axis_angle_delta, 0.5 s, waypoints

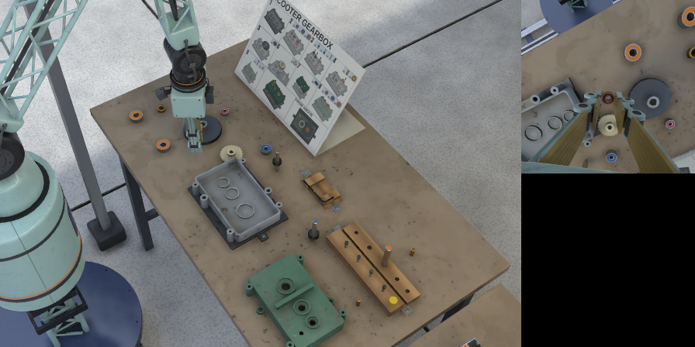R 527 -30 89, 1 1 -100, 56 83 1, 25. Camera 6 -1146 1547, 33 50 -80, 84 -55 0

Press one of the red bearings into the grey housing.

position: 1.0 -8.9 0.1; rotation: -0.02 0.00 -1.00 41.2; gripper: 0.0
